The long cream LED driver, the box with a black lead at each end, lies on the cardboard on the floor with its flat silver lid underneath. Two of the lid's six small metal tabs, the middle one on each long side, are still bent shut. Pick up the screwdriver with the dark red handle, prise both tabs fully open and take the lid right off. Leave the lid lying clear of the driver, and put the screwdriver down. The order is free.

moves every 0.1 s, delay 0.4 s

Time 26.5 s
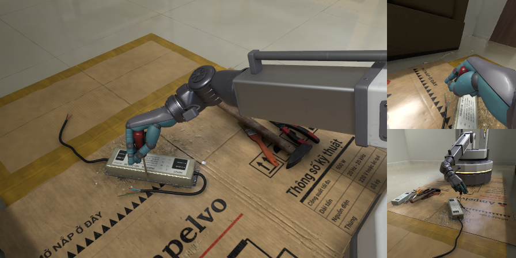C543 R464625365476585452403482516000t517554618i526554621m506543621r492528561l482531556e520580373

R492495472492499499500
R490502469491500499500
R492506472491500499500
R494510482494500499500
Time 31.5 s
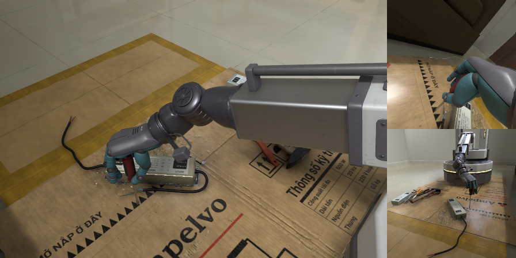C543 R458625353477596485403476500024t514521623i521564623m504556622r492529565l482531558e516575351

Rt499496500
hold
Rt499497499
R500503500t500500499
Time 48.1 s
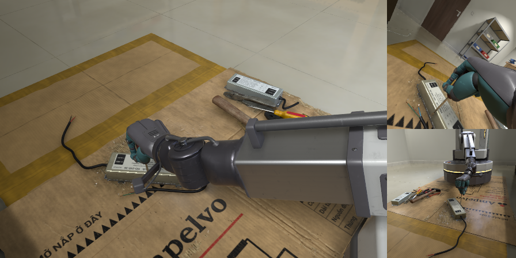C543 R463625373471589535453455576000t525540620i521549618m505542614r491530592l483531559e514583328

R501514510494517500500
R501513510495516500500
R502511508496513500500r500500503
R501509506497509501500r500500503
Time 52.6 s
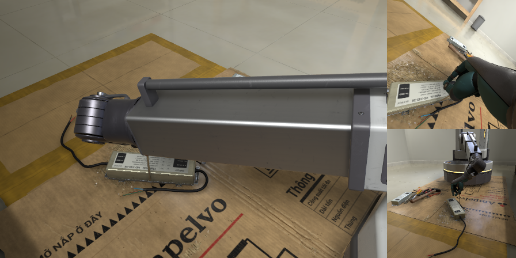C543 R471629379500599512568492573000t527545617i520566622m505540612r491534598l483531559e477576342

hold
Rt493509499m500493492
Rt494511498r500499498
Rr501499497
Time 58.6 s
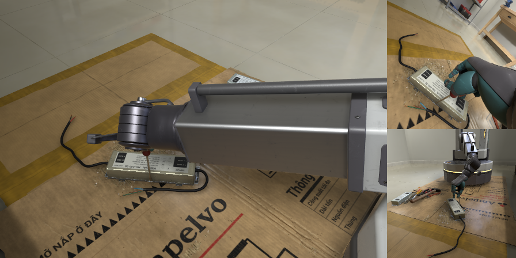C543 R465629378493599508492491599000t525550620i521577623m505543608r490529592l483531559e497574338

Rr502499500
R500505501500498502500r502500499
R499507500497496502500t491506498r503500498
R499509500495494502500m500495494
R499511499494491502500
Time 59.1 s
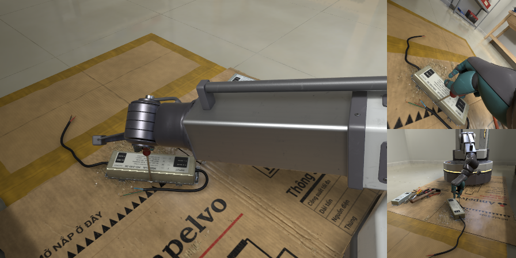C543 R465629378493599507486492599000t525551620i521577623m505544607r491529593l483531559e498574338

R498511499494488503500
R498511499495485504500r500500499
R497512498495483504500
R497512498495483504500
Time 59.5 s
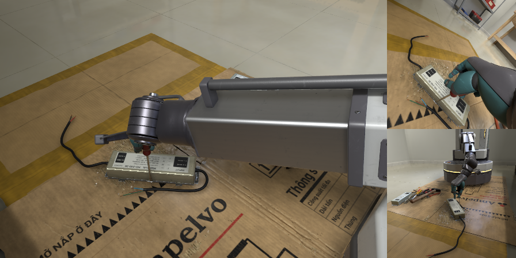C543 R465630377492600503479496598000t525552620i521577623m505545606r491529592l483531559e500574340

R498512498495484504500r501500498
R499512498495487504500r502500498
R499512499495490504500r503500498
R499512499
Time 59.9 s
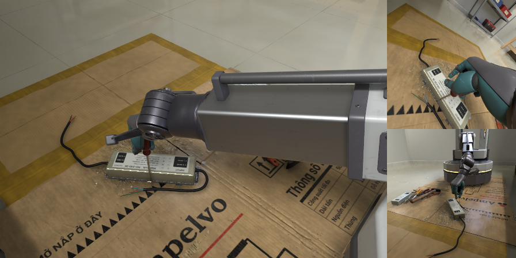C543 R464630377491600498459498591000t525552620i521577623m505546606r490529592l483531559e504573343

hold
hold
R499512499494495503500
R499513498494491503500
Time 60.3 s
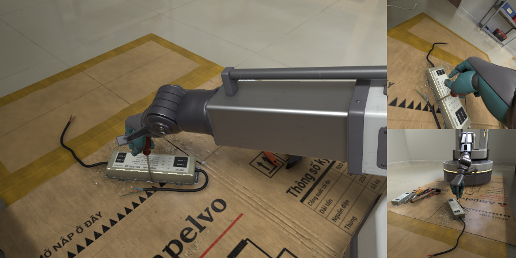C543 R464630376491600497448498585000t525552620i521577623m505545606r490529592l483531559e507573345

R499513497494486503500
R499513496494482503500
R499513496494480503500
R499513496493480503500
R499513496493480502500
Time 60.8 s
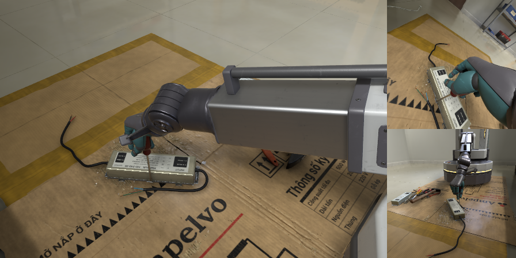C543 R464630376492600496441498581000t525552620i521577623m505546606r491529592l483531559e508573347

R499513495493479502500
R499512495493480502500
R499512496493482502500
R499512496493487502500
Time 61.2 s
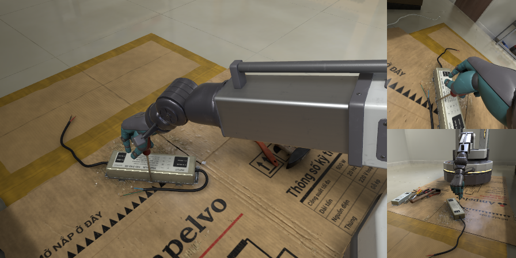C543 R463630374493600494423499563000t525552620i521577623m505546606r491529592l483531559e511573351

R500512497493491502500
R500513497493495501500
hold
hold
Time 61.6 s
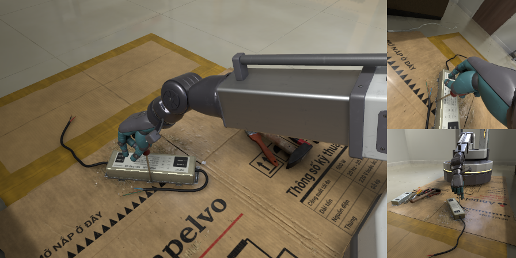C543 R463630373495600491409500542000t525552620i521577623m505545606r491529592l483531559e512573357

hold
hold
hold
hold
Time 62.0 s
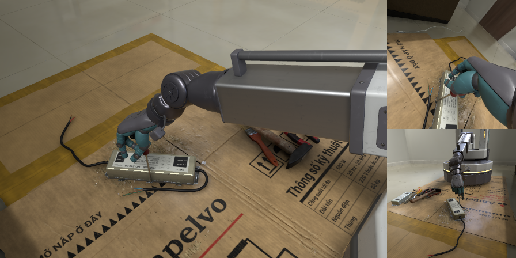C543 R463630373497599490407500537000t525551620i521577623m505545606r491530592l483531559e511573358

R502509499496502503500
R503506500497503505500
R503503502498504506500
R503500503499504505500
R502498503499503504500
R501497502498500504500
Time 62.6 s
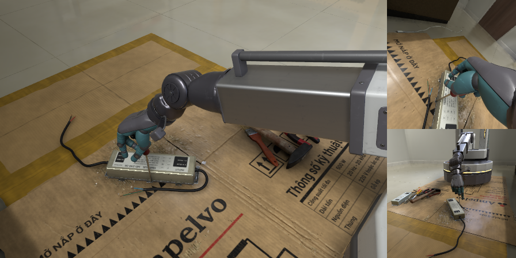C543 R463630373494600492408498539000t525551621i521577623m505545606r491530592l483531559e513574357

R500497501497496503500r500498498
R499497501496493502500t491508497m500495494r500497496
R498498500495492502500t490509497r500496495
R498499500496493502500t491510497m500495494r501496493
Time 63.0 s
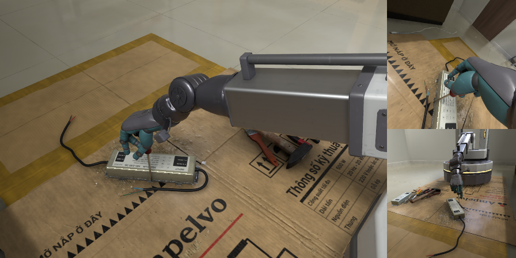C543 R464629375490599493409493542000t524550621i521577623m505545606r491530593l483531559e516574356

R499499500t491511496r503497492
Rt492512495m500496495r504497492
hold
hold
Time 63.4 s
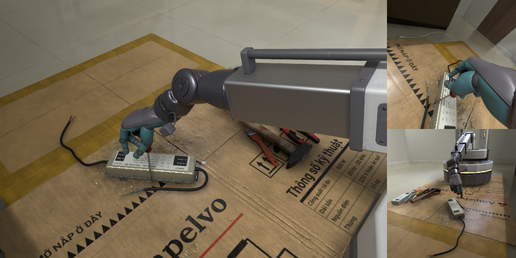C543 R464628375489599488406493533000t523548622i521577623m505544604r490529593l483531559e516574361

R500501499500504501500r501500499
R501503498502508501500m500495494r501500498
R502504499502513500500r501499497
R501503501501516500500t491510496m500495493r502498495
R500502503500518500500r503498494
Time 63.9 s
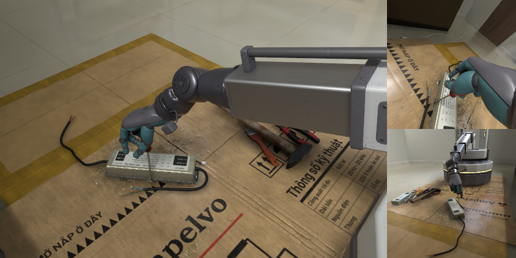C543 R464628375489599488406493532000t524550621i521577623m505544604r491529593l483531559e516574360

R500502503499518501500t490510497r504497492
R500501503499518501500
R500501502500518500500
R499501503500517500500
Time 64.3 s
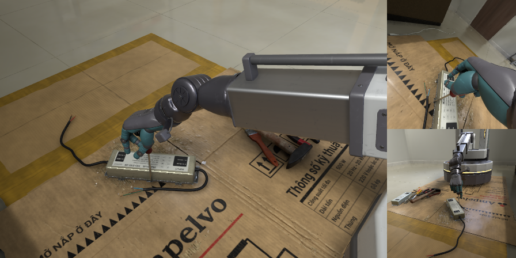C543 R464629375488599494413493549000t524550621i521577623m505544603r491530593l483531559e515574353

R499500503500516501500t490510496m500494493r499497498
R499500502500512501500m500495493r499496496
R500500502500507501500t490511496r498495495
R500500502500503501500m500495493r500495493
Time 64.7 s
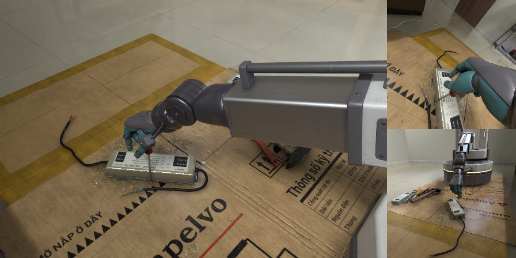C543 R465629376488599497429493570000t523549622i521577623m505545603r492531593l483531559e513574348

R500500501501501501500t490512495r502495492
Rt490514495r504496490
hold
Rr502500498
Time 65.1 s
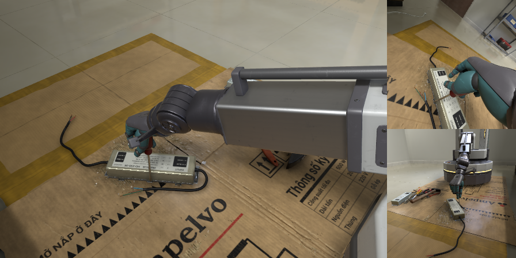C543 R464629377488599499440493580000t522548623i521577623m505545602r489529593l483531559e511574346

R498500501500499499500t490511496m500495493r502500498
R495501501499497499500m500495492r502499496
R495504501499493500500r502498494
R497507500498489501500t491514494r503497493
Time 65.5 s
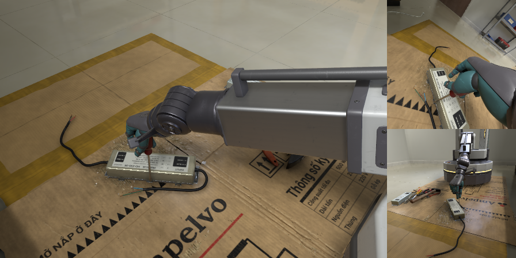C543 R465630377488599500441493580000t521549623i521577623m505545601r491529593l483531559e511574345

R499509499496485501500t491515494r503497491
R499512499494483502500
R498513498494482503500
R498513498495482503500
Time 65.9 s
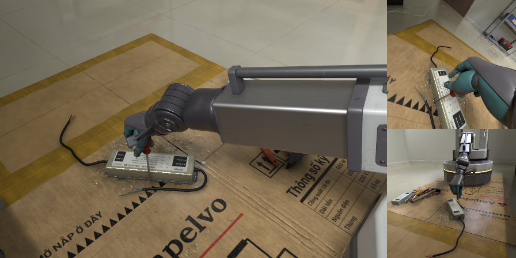C543 R463630377490599498435495576000t521547624i521577623m505545601r491530593l483531559e510574348

R498514498495481503500
R498514498495480503500
R499514498494479504500r500499500
R499514498494479504500r500498500
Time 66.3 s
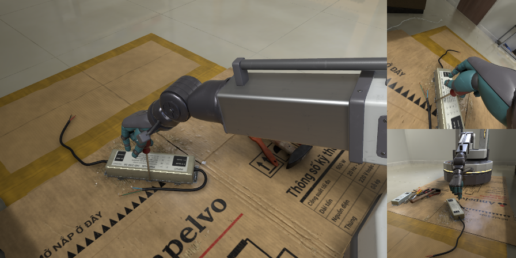C543 R463630376491599493420497561000t523551623i521577623m505546600r491530592l483531559e512574354

R498514498494479504500r500497499
R498514499494479503500m500494493r501498498
R500501500500502500500m500495493r502499497
Rr503500496
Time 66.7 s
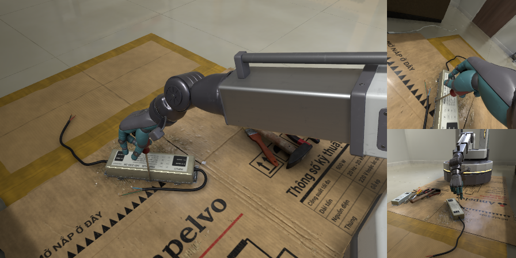C543 R463630375492599490408496539000t524551623i521577623m505546600r491530593l483531559e513574359

hold
R499502501
R499502500497499501500
Rr501499497
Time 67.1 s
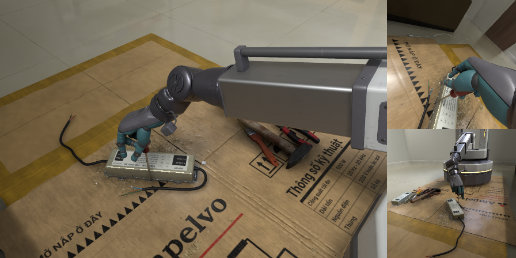C543 R463630374493599493405495532000t523551623i521577623m505546600r490529594l483531559e514574359

R500501499r501498495
R500501500498503502500r502498493
R500501501499507502500r503497492
R501500502500512503500r504497491
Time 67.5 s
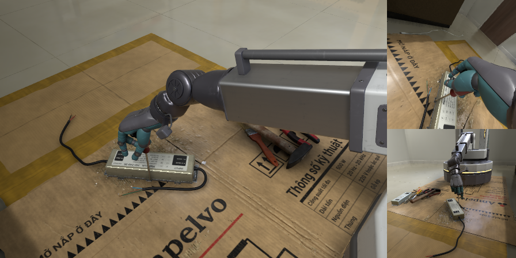C543 R463630374493599492405496532000t523551623i521577623m505546600r491530594l483531559e513574359

R501500502500516503500r504496490
R501499502501519503500
R500499502501520503500
R500499502501520503500
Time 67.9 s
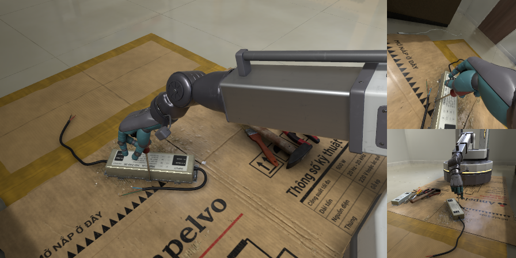C543 R463630374492599493408496538000t522551623i521577623m505546600r491531594l483531559e514574357

R500499502500520502500
R500499503500520501500
R499499503500520501500
R500500503500520501500
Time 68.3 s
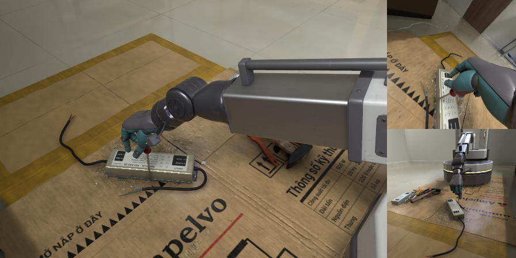C543 R464630376489599498421493561000t523551623i521577623m505547600r491531594l483531559e514574350

R501500502500519500500
R500499502500515500500
R500498502500510501500
R500498502499502501500
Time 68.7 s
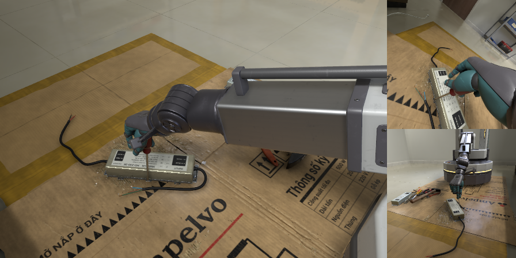C543 R464629377488599501442493581000t523552623i521577623m505547600r491532595l483531559e510574345

R499496501498494501500
R499497501498487501500
R499498500498483502500t490508496r499494493
R500500500498481502500t490506497r498492489
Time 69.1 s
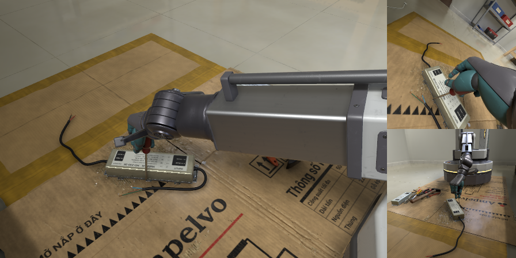C543 R464629378488599502458493590000t523552622i521577623m505548601r491532595l483531559e507574343

R499500500498481502500r497491487
R500500501497481502500t491503499r498491486
R499500500497480502500m500496494r501492486
R499500500497480503500t493500500r504494488
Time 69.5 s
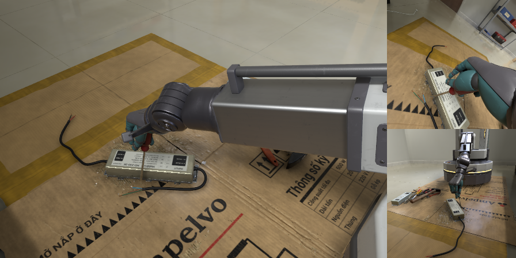C543 R464628378486599497441495581000t521557621i521577623m505548600r491532595l483531559e511573348

R499501500498480503500t494502499r503504501
R500501500498481502500t495503498r502506502
R500501500497483501500t494504498m500498496r501508502
R500500500498487501500t495504498m500497495r501506500
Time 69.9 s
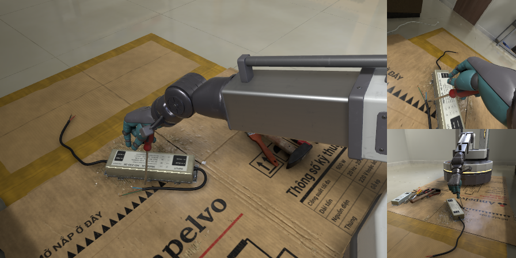C543 R463628377486598490421495561000t517559621i521577623m505544596r489526591l483531559e515573356

R500500500499492501500m500496494r502502497
R500499500m500496494r502496494
R500500500499499500500
hold
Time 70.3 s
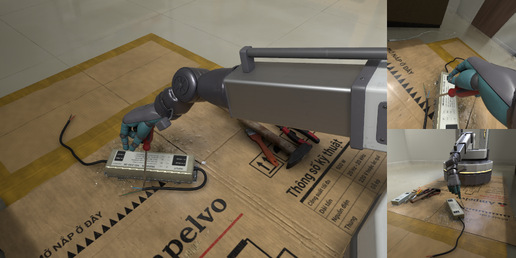C543 R463629377487598483408494540000t518563619i521577623m505545596r491533595l483531559e516574364

Rt497503498r499492496
Rt497505497r499492498
R499499496503500499500r498492497
R498497491507500499500r497492493
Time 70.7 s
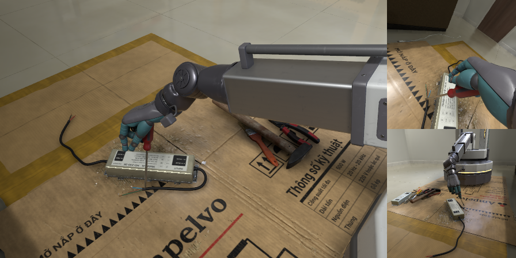C543 R463628377487597481407494535000t517563619i521577623m505544593r492534594l483531559e516574365

R497497487510500498500t496504498r498494490
R496497484512500497500r501499494
R496498483512500497500
R496500483513500497500
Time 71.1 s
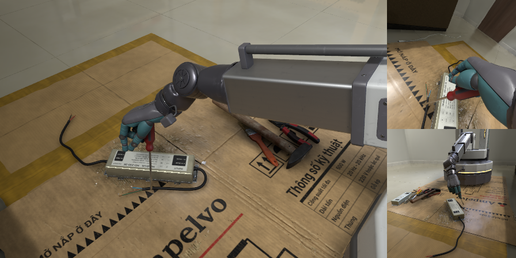C543 R463628376488598484407494535000t516565618i521578623m505543593r490527594l482531559e515574362

R497503485512500497500
R497506486512500497500t497505497r501507506
R497508489510500498500t497506497r501509507
R497508491508500499500t497506496r501509507
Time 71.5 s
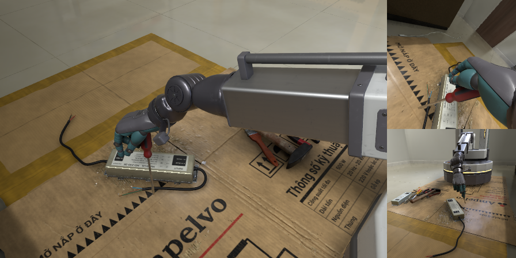C543 R462627370491600500406492534000t516565618i521578623m505543592r490525588l482531560e513572350

R499507495505500499500t497507496r500506505
R500508497r500498499
R500507500t498507496r500495496
Rt497507496r500494495
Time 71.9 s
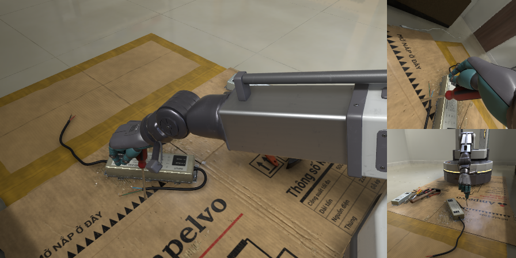C543 R460630366495599516406490532000t515565618i521578623m505543592r491533594l482531560e511575340

hold
hold
R499502501500500504500t497507495r499498498
R497501501501500507500t498507496r499497498
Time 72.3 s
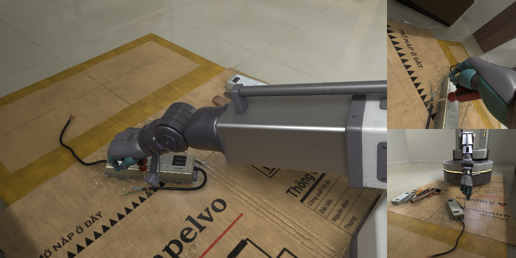C543 R460632365496598520406490532000t515567617i521578623m505543592r491532594l482531559e510577339

R496501501501500509500r499497497
R496501501501501509500
R496500502502501510500r501501501
R496500501502500510500r501502502
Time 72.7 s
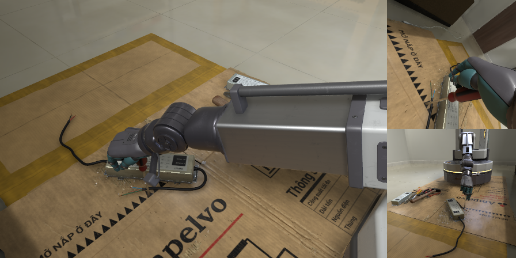C543 R459632365493598520406487532000t515568616i521578623m505543592r491529592l482531559e511578339

R496500501501500509500
R497501501501500507500
R498502501501500505500
hold
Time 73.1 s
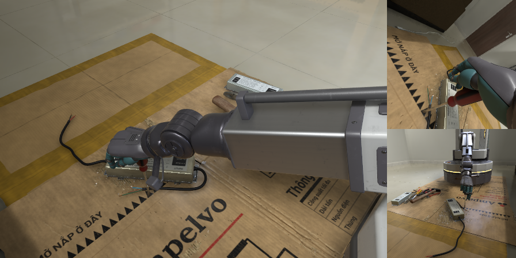C543 R457631365481596523409474532000t515567617i521578623m505543592r491528591l483531559e514581338

hold
hold
hold
Rt513491501i500492500m501493500r499506509l500499505
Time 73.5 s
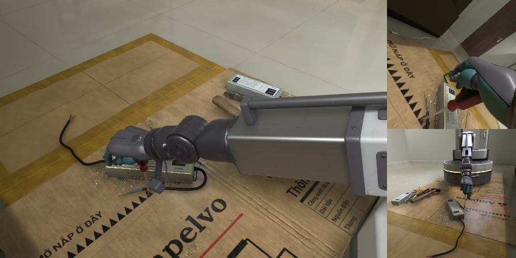C543 R456630365474594524411467531000t515567617i521578623m505543592r491529592l483531559e515582338

Ri501492500m501494501
Rt512476507i501492500m501495502r499506508l500499505
Rt511460508i500491500m500500505r499504506l501499505
Rt513459506i499491499m500501506r500503506l501499504
Rt515458500i499489498m499501506l501499504
Rt516459493i499486497m500501506r500501502l500499505
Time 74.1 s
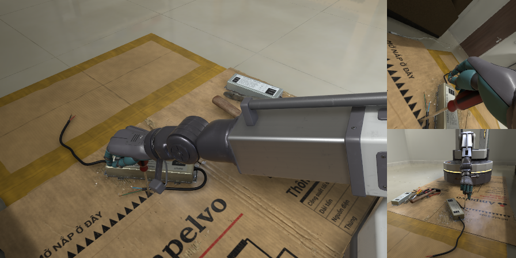C543 R456630366474594524411467531000t526560618i522573623m506538592r490534600l483530563e515582338

Rt516466490m500502506
Rt514476489m500502506
Rt509489493m499503506
Rt504498497m499503506
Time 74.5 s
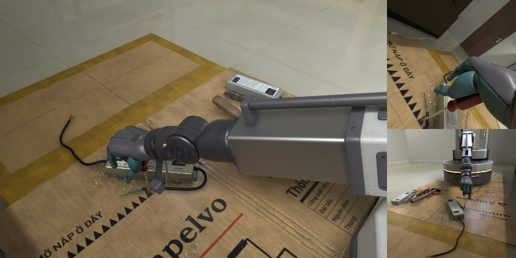C543 R456630365474594524411467531022t541513625i521561622m505538599r490538606l484529569e515582338

Rt501501499m500503506
Rt488500503m500502505
Rt472499506m501503505
Rt470499506m500504505
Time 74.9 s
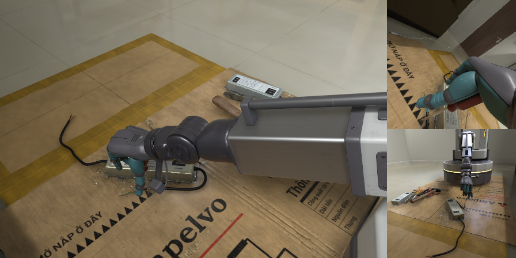C543 R456630365474594524411467531048t557484614i521552620m505541607r490538606l484528572e515582338

Rt470501503m500505505
Rm499505505
Rt485502500m499505505
Rt483503499
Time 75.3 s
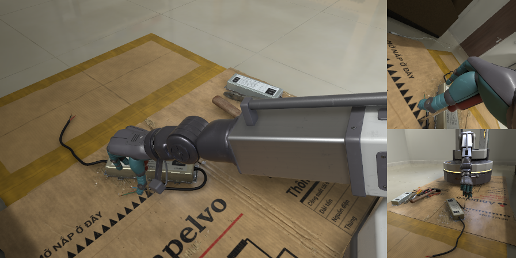C543 R456630366474594524411467531050t540484619i521552620m505545614r490538606l484528572e515582338

Rt482504498
R500503500500500501500t485504498
Rt494502500
Rt504500502
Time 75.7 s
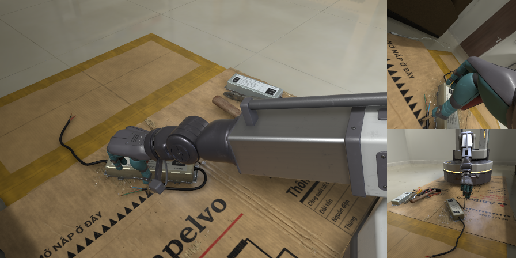C543 R456630365474594524411467532052t518485620i521552620m504551620r490538606l484528572e515582338

Rt510499502
Rt509500501
Rt507500500
R501505501502500498500t505501500
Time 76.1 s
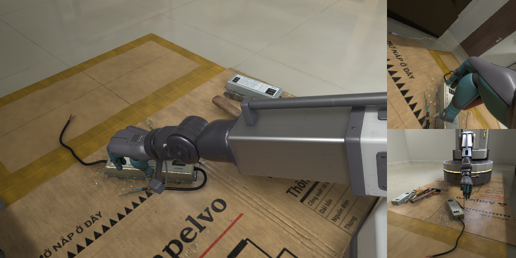C543 R456630365474594524411467532050t506487619i521552620m504552621r490538606l484528572e515582338

R503506502504500495500
R503506502504500493500t502500500
R504506503504500494500t502500500
R503505503503500496500
